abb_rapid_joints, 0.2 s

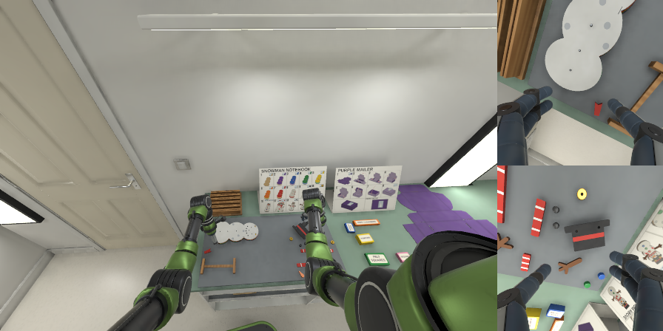R joints 23 17 74 -28 -112 -44, 498 -453 969, 14 -8 -99, 95 31 11, 86, tips 0 -52 146, 12 51 147, -12 51 147. L joints -14 26 59 17 -113 26, 572 72 964, 15 -4 -99, -97 -19 -14, 81, tips 0 50 145, 12 -48 147, -12 -48 147. Torso joints 837. Base. Camera 116 -19 1849, 72 -16 -68, -21 -98 0
T_ROB_R: MoveAbsJ [23.1,17.1,73.5,-27.7,-111.5,-43.6], vmax, fine, tool0;
T_ROB_R: g_MoveTo 85.8;
T_ROB_R: Set_thumb [0.0,-52.0,145.5];
T_ROB_R: Set_index [11.5,50.8,146.7];
T_ROB_R: Set_middle [-11.5,50.9,146.8];
T_ROB_L: MoveAbsJ [-13.5,26.4,59.2,16.8,-113.0,25.6], vmax, fine, tool0;
T_ROB_L: g_MoveTo 80.8;
T_ROB_L: Set_thumb [0.0,49.6,145.4];
T_ROB_L: Set_index [11.5,-48.3,146.7];
T_ROB_L: Set_middle [-11.5,-48.4,147.0];
Set_torso [837.4];
Set_base [0.0,0.0,0.0];

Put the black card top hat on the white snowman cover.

T_ROB_R: MoveAbsJ [23.1,17.1,73.6,-27.7,-111.5,-43.6], vmax, fine, tool0;
T_ROB_R: Set_thumb [0.0,-52.3,145.5];
T_ROB_R: Set_index [11.5,51.2,146.7];
T_ROB_R: Set_middle [-11.5,51.2,146.7];
T_ROB_L: MoveAbsJ [-13.5,26.4,59.1,16.8,-113.0,25.6], vmax, fine, tool0;
T_ROB_L: g_MoveTo 80.9;
T_ROB_L: Set_thumb [0.0,50.0,145.3];
T_ROB_L: Set_index [11.5,-48.1,146.7];
T_ROB_L: Set_middle [-11.5,-48.2,147.0];
Set_base [-3.2,-7.5,3.1];
